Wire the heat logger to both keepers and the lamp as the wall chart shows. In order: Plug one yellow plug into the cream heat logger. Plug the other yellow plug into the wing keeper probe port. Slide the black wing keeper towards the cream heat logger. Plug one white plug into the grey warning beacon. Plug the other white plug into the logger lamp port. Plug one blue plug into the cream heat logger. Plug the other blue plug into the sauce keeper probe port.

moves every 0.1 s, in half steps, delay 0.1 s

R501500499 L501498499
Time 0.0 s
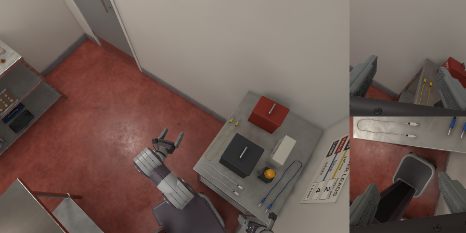C566 R564786236488594532592523469094e543674193 L475775349544526586589471464094e457692290

B500502500
B499508502
B497517504
B496525505
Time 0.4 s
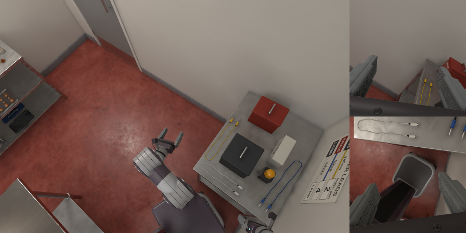C566 R563786238487594532593523470094e541674196 L473774351543526587589472464094e454692292

B495533507
B494541509
R497498503 B492548510
B491554511
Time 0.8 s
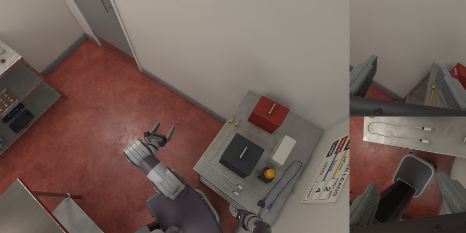C566 R553786250487594532593523472094e535674205 L461774361541526587590471466094e446692300

B491559512
B490564514
B489567514
B489569515
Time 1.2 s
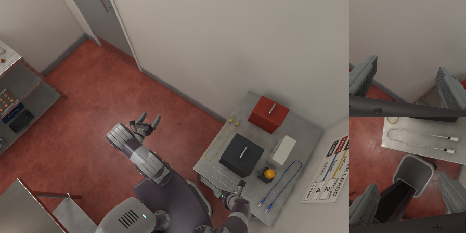C566 R535786271485594531594523475094e519674225 L438774379538526589591471470094e427692317

B489570515
B489570515
B489569514
B489567514
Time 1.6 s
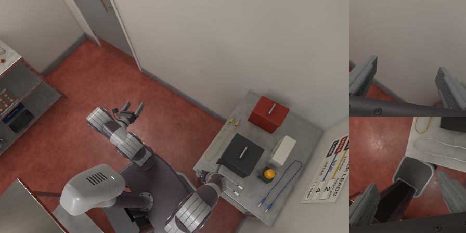C566 R512786295484594530595523479094e499674248 L411775398534526590592471473094e403692335

B489564514
B490560513
B491555512
B493549510
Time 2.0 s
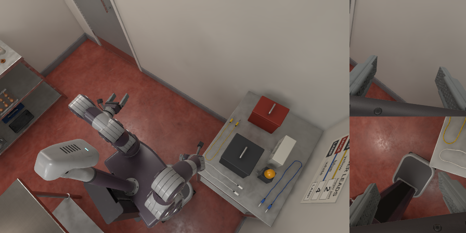C566 R491786316483594530596522483094e479674268 L386775415531526592593471477094e380692352

B494542509
B495534507
B495526506
B497518504
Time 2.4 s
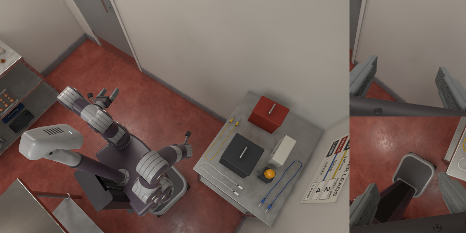C566 R477786329482594529596522485094e464674283 L370775425528526592593471479094e362691364

B499510502
B504503502
B514500506
B528499513
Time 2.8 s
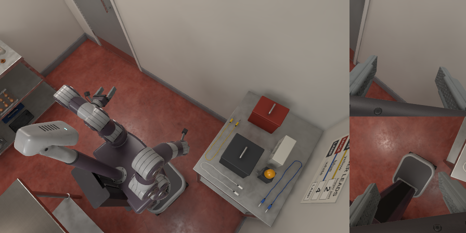C566 R476785331482594529597522487094e464674287 L367774427527526593594471480094e361692366

B542500520
B553501525
B560501528
B563501530
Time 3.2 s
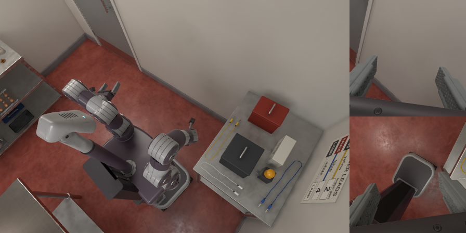C566 R487786348480594528597523492094e475674299 L374774436522526594595471486094e369692374

B563501529
B558501527
B549501523
B538501518
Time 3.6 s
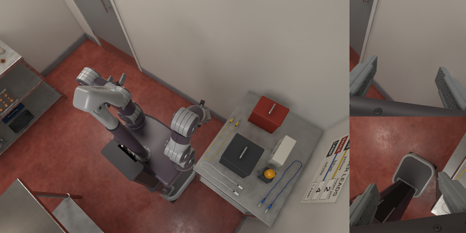C566 R502786372478594526597523500094e493674322 L381775451514526595596471493094e381692387

B525501512
hold
hold
hold
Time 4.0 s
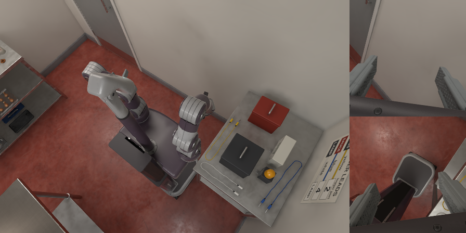C566 R505786380477594526597523503094e499673332 L382775456512526596596471496094e385692394

hold
hold
hold
hold
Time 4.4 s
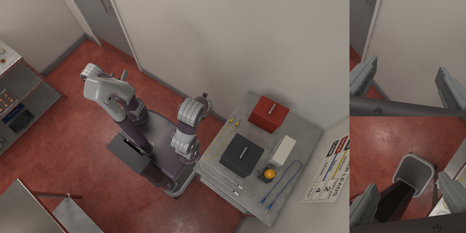C566 R505786379477594526597523503094e500674332 L382774455512526596596471496094e385692394

hold
hold
R511508497499488496494
R524520499496474493489
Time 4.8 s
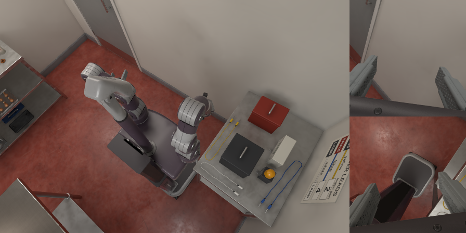C566 R505786380478594526597522503094e500674332 L382775455512526596596471496094e385692394

R535530502494460491500
R541534502492448489494
R542534500492440486500
R541534499492436486495
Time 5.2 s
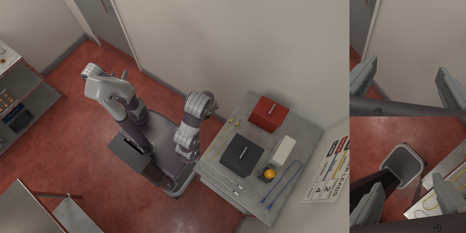C566 R512792380478597514593516533077e506676341 L382775456512526596596471496094e385692394

R540532497490432487500
R540530497490432487494
R538528499489432489500
R537528497487432490495
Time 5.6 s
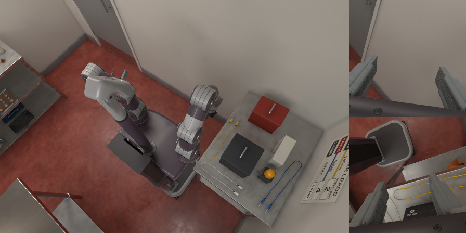C566 R521800380485599495564513576066e513683353 L382775456512526596596471496094e385692394

R537528497486430491500
R535526499487430493494
R535524499486430494500
R534522497484430496495
